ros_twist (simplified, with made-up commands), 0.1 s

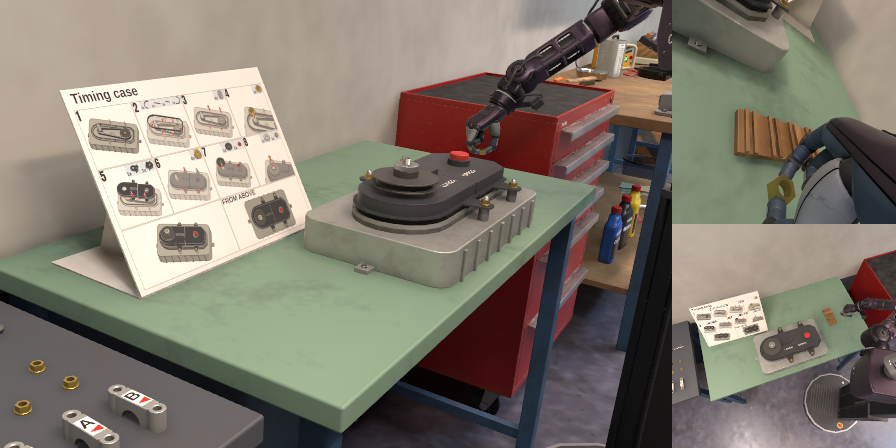R 103 -503 55, 0 0 -100, 100 -8 0, 8, tips 14 24 91, 16 51 92, 5 38 53, -8 34 48, -18 34 43. Base. Camera 1226 805 455, -47 -82 -33, -88 48 7

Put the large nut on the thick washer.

twist: {linear: {x: 0.178, y: 0.132, z: 0.074}, angular: {x: -0.01, y: -0.01, z: 0.35}}
gripper: {position: 0.000}
thumb: {thumb_x: 0.000, thumb_y: 0.000, thumb_z: 0.000}
index: {index_x: 0.000, index_y: 0.000, index_z: 0.000}
middle: {middle_x: 0.000, middle_y: 0.000, middle_z: 0.000}
ring: {ring_x: 0.001, ring_y: 0.009, ring_z: -0.009}
little: {little_x: -0.002, little_y: 0.010, little_z: -0.004}
cmd_vel: {linear: {x: 0.000, y: 0.000}, angular: {z: 0.00}}
